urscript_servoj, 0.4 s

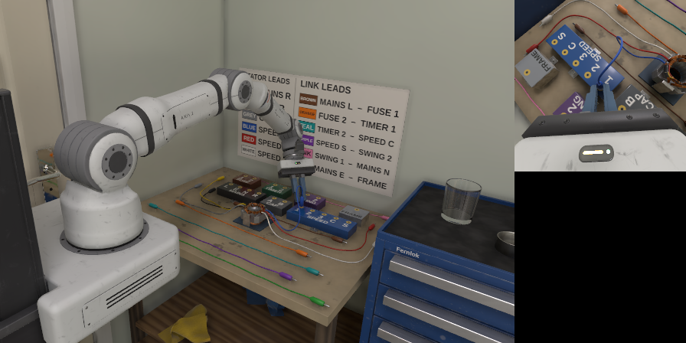R joints 0 75 50 -27 83 142, 693 -99 54, -39 -46 -80, -75 66 -1, 11. Torso joints 603. Base. Camera -376 -642 602, 78 52 -36, 56 -82 3
servoj([-0.0036, 1.3048, 0.8719, -0.4750, 1.4404, 2.4770])
rq_move(230)
set_torso([0.603])
set_base([0.000, 0.000, 0.0000])

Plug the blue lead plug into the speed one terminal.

servoj([-0.0018, 1.3193, 0.8652, -0.4692, 1.4266, 2.4755])
rq_move(254)
set_torso([0.602])
